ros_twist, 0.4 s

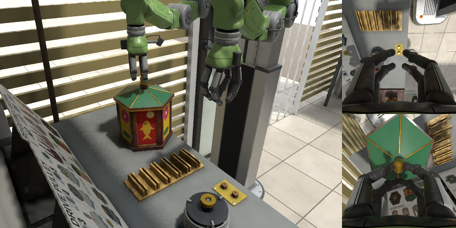R 502 -30 256, 0 0 -100, 43 90 0, 21, tips 18 -18 146, 18 18 146, -18 6 142, -18 -6 142. L 455 302 293, 0 0 -100, -100 7 0, 15, tips 18 15 146, 18 -16 146, -18 -15 147, -18 15 146. Base. Camera 974 721 610, -55 -67 -50, -77 63 1

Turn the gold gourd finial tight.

right_twist: {linear: {x: -0.016, y: -0.017, z: 0.000}, angular: {x: 0.00, y: -0.01, z: -1.35}}
right_gripper: {position: 0.006}
right_thumb: {thumb_x: 0.000, thumb_y: 0.000, thumb_z: 0.000}
right_index: {index_x: 0.000, index_y: 0.000, index_z: 0.000}
right_middle: {middle_x: 0.000, middle_y: 0.000, middle_z: 0.000}
right_ring: {ring_x: 0.000, ring_y: 0.000, ring_z: 0.000}
left_twist: {linear: {x: 0.000, y: 0.000, z: 0.000}, angular: {x: 0.00, y: 0.00, z: 0.00}}
left_gripper: {position: 0.015}
left_thumb: {thumb_x: 0.000, thumb_y: 0.000, thumb_z: 0.000}
left_index: {index_x: 0.000, index_y: 0.000, index_z: 0.000}
left_middle: {middle_x: 0.000, middle_y: 0.000, middle_z: 0.000}
left_ring: {ring_x: 0.000, ring_y: 0.000, ring_z: 0.000}
cmd_vel: {linear: {x: 0.000, y: 0.000}, angular: {z: 0.000}}
